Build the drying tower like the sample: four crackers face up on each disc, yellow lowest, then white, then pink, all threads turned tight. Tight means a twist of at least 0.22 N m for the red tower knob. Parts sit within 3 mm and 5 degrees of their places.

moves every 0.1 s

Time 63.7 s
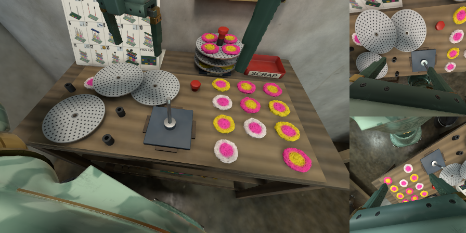C556 R531521275500600500410500544110e594484244 L475547334500600500590500456110e407512320 E526556

R500500499 L500499499
B499503505
B497510519
R498499500 L498500500 B495519537
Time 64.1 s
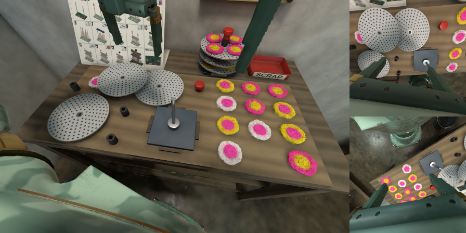C556 R531521275499600501410499544110e593484244 L475547334499600500590501456110e406512320 E526556

B493527553
B491532563
B489534567
B490531562
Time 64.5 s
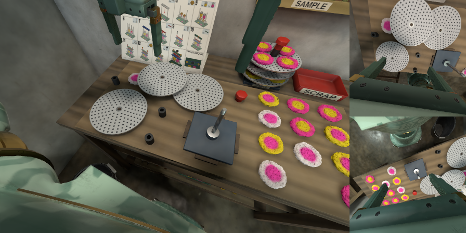C556 R531521275500600500410500544110e597484241 L475547334500600500590500456110e412512321 E526556

B492526552
B495519537
B498509518
hold
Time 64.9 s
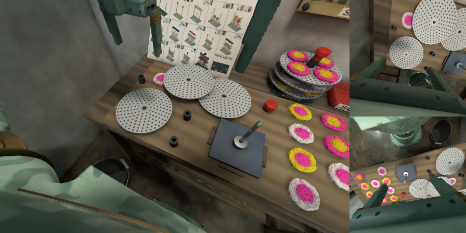C556 R531521275500600500410500544110e595484244 L475547334500600500590500456110e408512320 E526556

hold
hold
hold
hold
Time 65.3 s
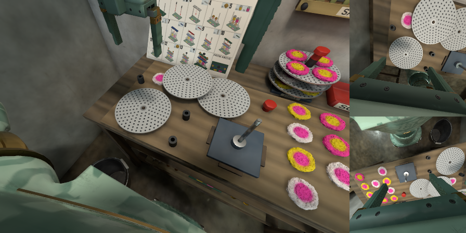C556 R531521275500600500410500544110e594484244 L475547334500600500590500456110e407512320 E526556

hold
E499500
E486500
E458500
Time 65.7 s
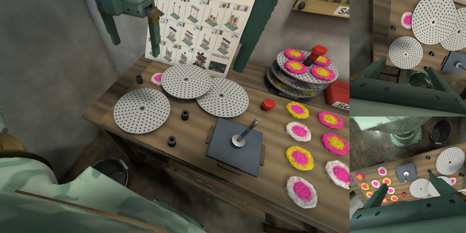C556 R530521276500600500409500542110e594484246 L472547334500600500591500458110e405512318 E525556

E424500
E398500
E392500
E408500
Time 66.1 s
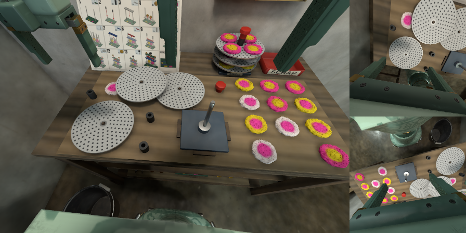C556 R510521284500600500400500504110e580484282 L435547315500600500600500497110e379512274 E502556

E440500
hold
hold
hold
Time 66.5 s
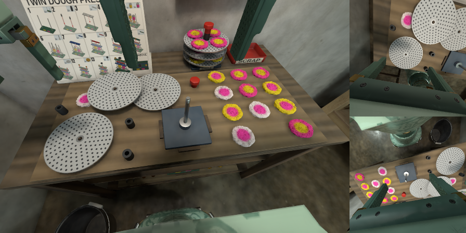C556 R502521285500600500401500488110e572484294 L423547305500600500599500512110e374512256 E493556

hold
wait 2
R498503504500512500500 L498510509500513500500
R496508508500526499500 L495522521500527500500
R493513514501538499500 L492534532500538500500
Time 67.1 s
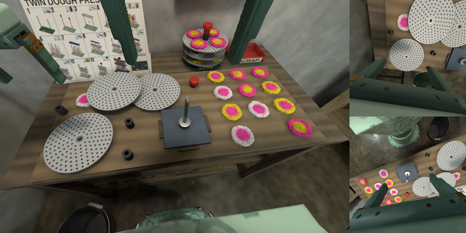C556 R501523287500600500400500505110e571485295 L422552308500600499600500494110e374516258 E493556

R491515517501545499500 L491541538501545500494
R490518520502550500500 L490545542501551500500
R489521522502552499500 L490547543501554500493
R488523525502554499500 L490547543501552500500e520550523
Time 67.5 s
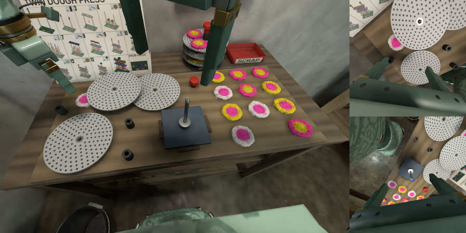C556 R497530295502600501427500568110e567488298 L418569325500600499572499431098e378533268 E493556

R487525526502555498500 L490545541501550500494e524549521
R486527527502554498500 L492537534501542500500e523540517
R485529528502554497495 L494529525501534501500
R485530529501554497500 L497516514501520501500
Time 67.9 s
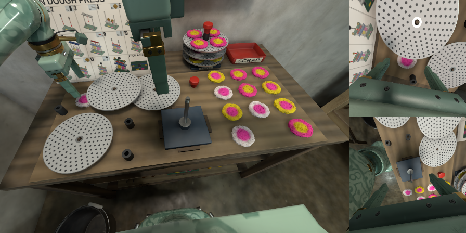C556 R491542307506600500497500600105e559495302 L414585339501600499519499402092e388549275 E493556

R484530529500555497497 L499505505
R484531529500555498500
R483532530499555498500 L500499500
R483532531499555498500e479535510
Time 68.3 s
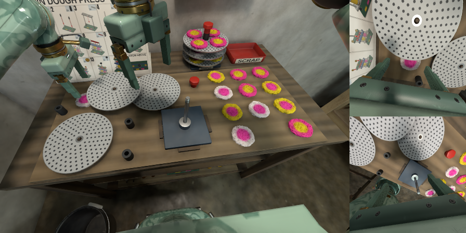C556 R485555320508599492569500572102e550505307 L414587341500600499513499401092e389551276 E493556

R482531530498555498495e480534507
R483531528498554499500
R483530528498555500497
R483528527499555501500
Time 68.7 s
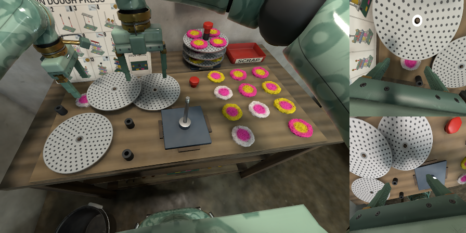C556 R478568332501599485600499501094e542519309 L414587341500600500513500401092e389551276 E493556

R483526526499554501500
R484524525499554501500
R486522523499554502500
R488519521500553502500
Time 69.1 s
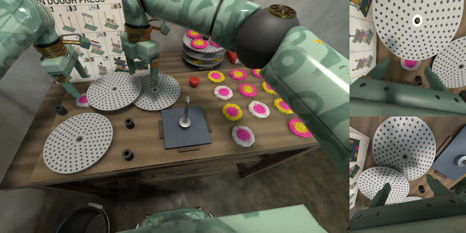C556 R471579342488598487572499430094e537529309 L414587341500600500513500401092e389551276 E493556

R490516519500549502497
R491512515500541501500
R493509511500533501500
R496504505500519501500
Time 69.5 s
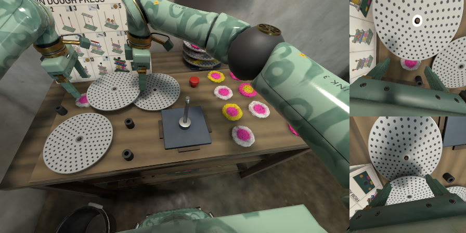C556 R468585349482598496519500402091e536535308 L414587341500600500513500401092e389551276 E493556

hold
R500499500501501500500
hold
R500499499500500500500
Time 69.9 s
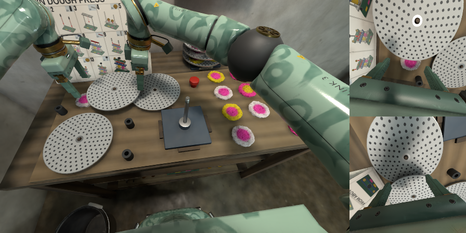C556 R467585350481598498513500401091e536536309 L414587341500600500513500401092e389551276 E493556

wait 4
L500498499
hold
hold
R501499499
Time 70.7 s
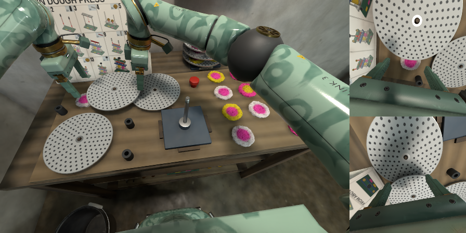C556 R467585350481598498513500401091e536536309 L414587341500600500513500401092e389550276 E493556

hold
R500499499
R499502499 L500502499
R499509499 L500508500
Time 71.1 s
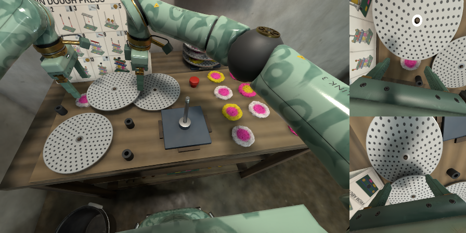C556 R467586349481598498513500401091e536536309 L414587341500600500513500401092e389551276 E493556

R498516499 L501515500501499500500
R498520499 L502519501
R498518499 L502518500
R499515499 L502514500
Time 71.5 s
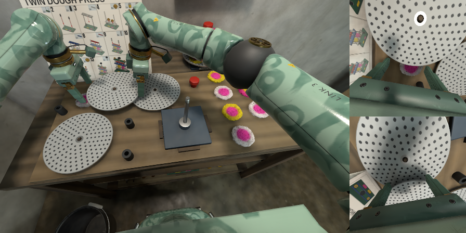C556 R466594349481598497513500401091e535540308 L414595341500600500514500401092e390555275 E493556

R498509499 L502509500500500500500
R497505499 L503504500
R496501499 L504501500
R495500499 L505500500
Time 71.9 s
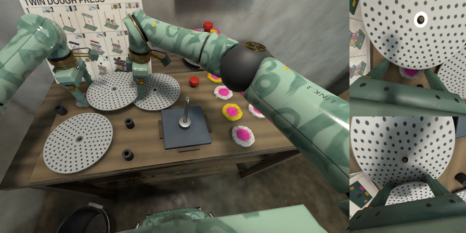C556 R465596349482598498513500401091e534541307 L415597342499600500514500401092e391557275 E493556

R494499498 L506500500
R493499498 L507500500
L508500500
hold
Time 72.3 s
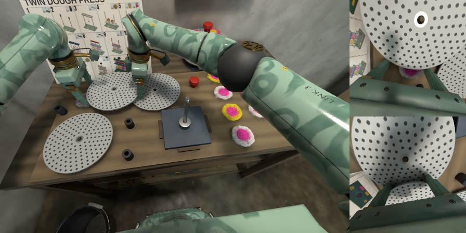C556 R465596349483598498513500401091e532541307 L415597342498600500514500401092e391557276 E493556

hold
R493497497500500502500 L508497500
R493494497 L508495500
R493490497 L508491500
R495486496 L510487499
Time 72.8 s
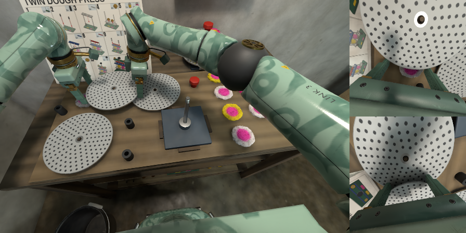C556 R465594349483599498513500401091e532540307 L415595341498600500514500401092e391556276 E493556

R501482493 L516482496
R509477490e524497508 L524478493
R518473485 L533473488
R524471482 L539471485
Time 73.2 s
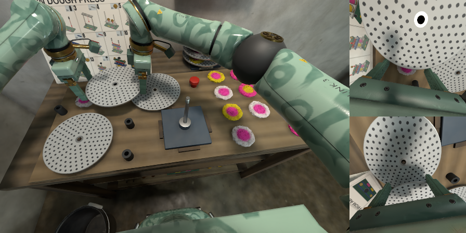C556 R471587347483599498513501401091e542538310 L421587339498600500514500401092e390550277 E493556

R530468479 L544468482
R533467477 L547468480
R536468475 L550468478
R537470475 L550470477e512478511
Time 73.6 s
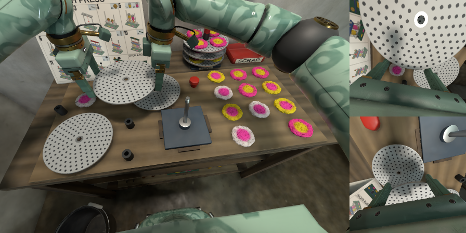C556 R487574339483598499513501401091e562533312 L436575331498600500514500401092e391540280 E493556

R537472474 L551472476e515479512
R539473473 L552474475e518478513
R540477471 L553477473e521478514
R540480470 L554479471
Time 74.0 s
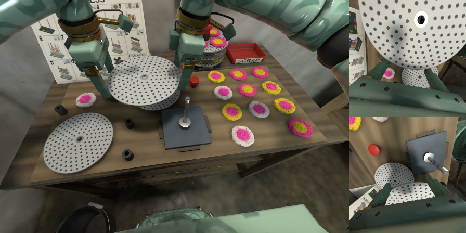C556 R505565329482598499513501401091e581529309 L454566322498600500514500401092e397531285 E493556

R539484469 L552484470
R537488469 L550488471
R534493471 L546493472
R530497473 L543496474
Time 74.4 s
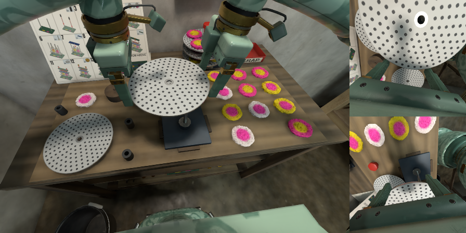C556 R522560318482598499513501401092e598528302 L472561311498600500514500401092e406523289 E493556

R524501477 L536500478e523500510
R517503482 L529503483
R507506489 L519507490
R498508494 L510507495
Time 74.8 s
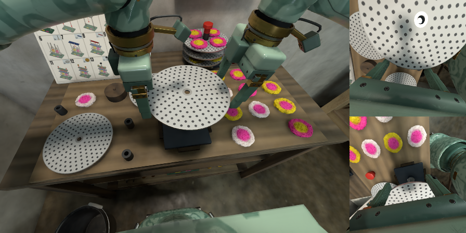C556 R531561312482598499513501401092e608530295 L481562304498600499514500401092e413522292 E493556

L506504498
R494501498
hold
hold
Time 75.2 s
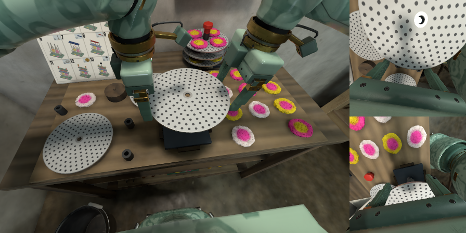C556 R532563311483598498513501401092e608531295 L482564304498600499514499401092e413524292 E493556

L506499499
hold
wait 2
R494500499 L506499500
R495502499 L507501501
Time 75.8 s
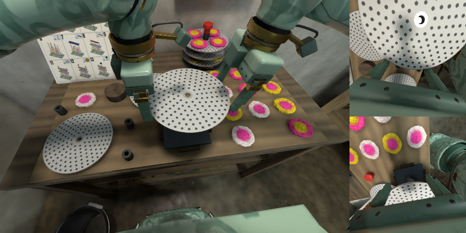C556 R532563311483598498513501401092e608531295 L482565304499600499514499401092e413524292 E493556

R495503499 L507503501
R495504499 L507503500
R494504498 L506503499
R494504498 L506503499
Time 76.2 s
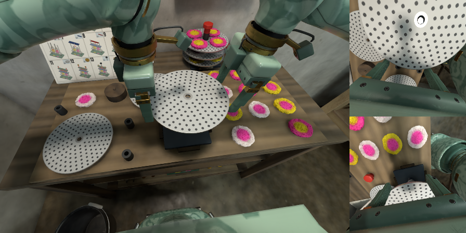C556 R532565312483598498513501401092e609532295 L482566304498600499513499401092e413525292 E493556

R494504498 L506503499
R494504498 L506503499
R494503498 L506503499
R494503498 L506503499
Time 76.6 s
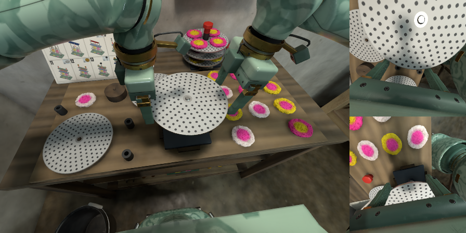C556 R532567312483598498513500401092e609533295 L482569304499600499514499401092e413527293 E493556

R494503498 L506502499
hold
hold
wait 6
L506499499
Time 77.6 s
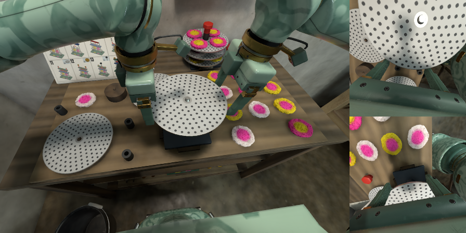C556 R532569312483599498513501401092e609534295 L482570304498600499514499401092e413528293 E493556

R494500498 L506500499
R494503498 L506502499
R495504497 L506503499
R495504497 L507504499
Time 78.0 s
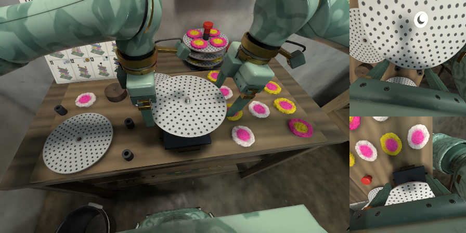C556 R532570311483598498513500401092e609534295 L482571304499600499513499401092e413529293 E493556

R494503498 L506502499
R494501498 L506500499
hold
hold
R494509498 L506509499
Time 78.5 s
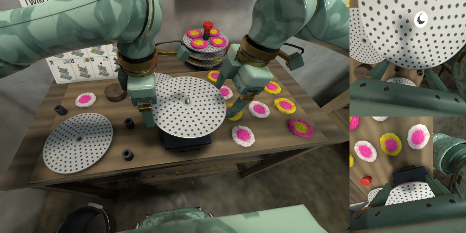C556 R532571311483599498513500401092e609535294 L482572304499600499513499401092e413530293 E493556

R494521498 L506521499e503523501
R494532498 L506532499e503532500
R494537498 L506537500e503535498
R494538498 L506537499e503535497
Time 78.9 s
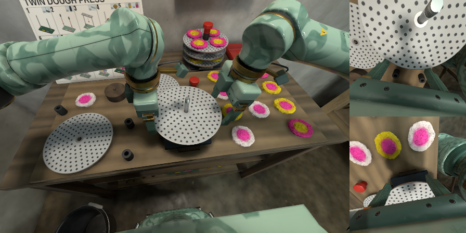C556 R532583312483599498513500401092e610541293 L482585304499600499513499401092e413541292 E493556

R494534498 L506533499e503532496
R494524498 L506524499
R494514497 L506514499
R495506497 L505505499
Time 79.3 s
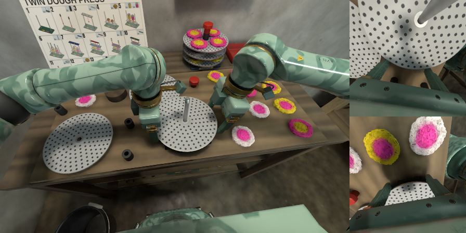C556 R532594312483599498513500401092e610547292 L482596304499600499513499401092e413550291 E493556

R496501498 L504500499
R499499499 L501499499
R502499499 L498499498
R505499499 L494499498
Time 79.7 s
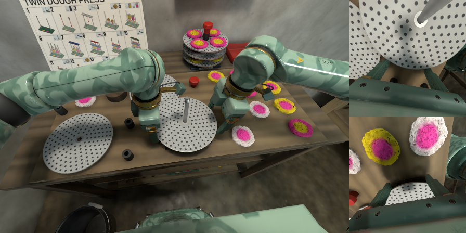C556 R533595312482598498513500401091e611547291 L482596304500600500513500401092e412551290 E493556

R508499500 L492499499
L494499499
hold
hold
